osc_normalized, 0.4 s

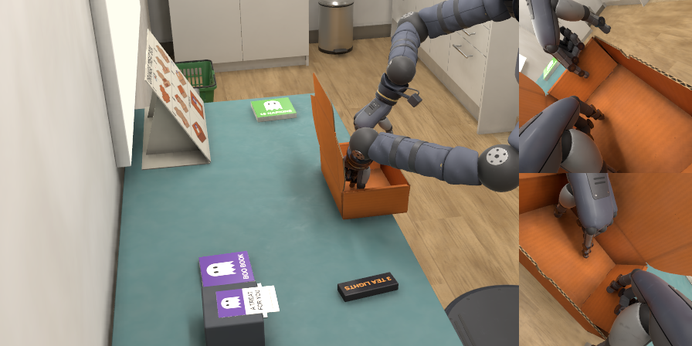R 466 -122 63, -17 -15 -97, 95 22 -20, 58, tips 15 -2 124, 15 98 125, 6 44 74, -10 40 66, -21 39 59. L 546 19 15, 11 -1 -99, 9 100 0, 63, tips 17 7 125, 15 -98 126, 6 -45 63, -10 -43 57, -22 -42 51. Base. Camera 875 1505 952, -5 -87 -50, -100 8 -4

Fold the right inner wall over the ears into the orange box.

[-0.031, -0.001, -0.006, -0.015, -0.023, 0.012, -0.17, 0.000, 0.000, 0.000, -0.002, -0.007, 0.000, 0.000, 0.000, 0.000, 0.000, 0.000, 0.000, 0.000, 0.000, 0.000, 0.000, 0.000, 0.000, 0.000, 0.000, 0.000, -0.01, -0.006, 0.030, -0.006, -0.004, -0.024, -0.004, 0.000, 0.000, 0.000, 0.003, 0.000, -0.007, 0.000, 0.000, 0.000, 0.000, 0.000, 0.000]
